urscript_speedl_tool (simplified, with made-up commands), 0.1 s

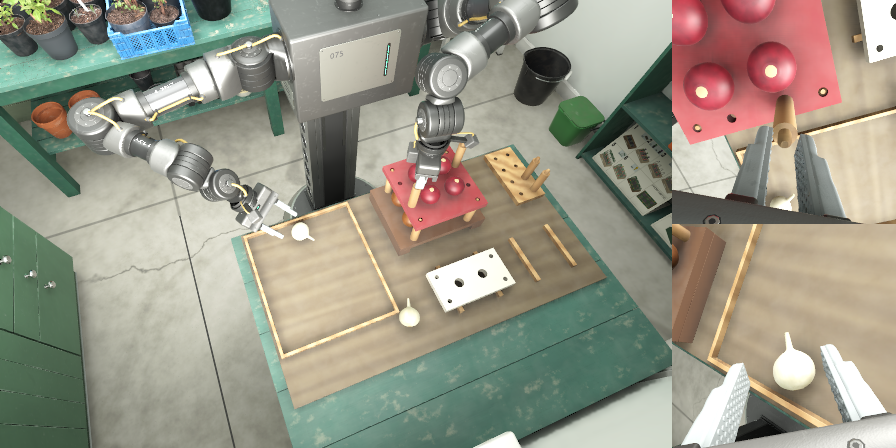R -136 932 510, 65 76 -6, -52 37 -77, 58. L 200 794 554, 0 100 0, -15 0 -99, 19. Base. Camera 1068, 0 88 48, 100 0 0

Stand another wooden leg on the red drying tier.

right: speedl(in_tool([0.000, 0.000, 0.000, 0.00, 0.00, 0.00]), a=5)
right: rq_move(122)
left: speedl(in_tool([0.050, -0.018, -0.015, 0.00, 0.00, 0.00]), a=5)
left: rq_move(210)
set_base([0.000, 0.000, 0.00])
